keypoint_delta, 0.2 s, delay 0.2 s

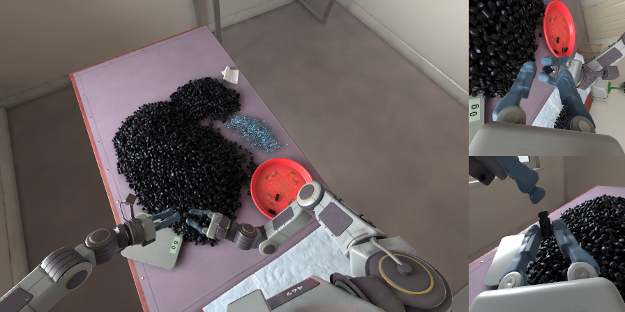R -134 646 53, -94 -3 33, 33 -16 93, 12. L -187 601 53, 70 56 43, 71 -62 -35, 26. Base. Camera 1572, 0 93 38, 100 0 0

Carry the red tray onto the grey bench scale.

R613493540510548511501553489 L572491504485518513470511516
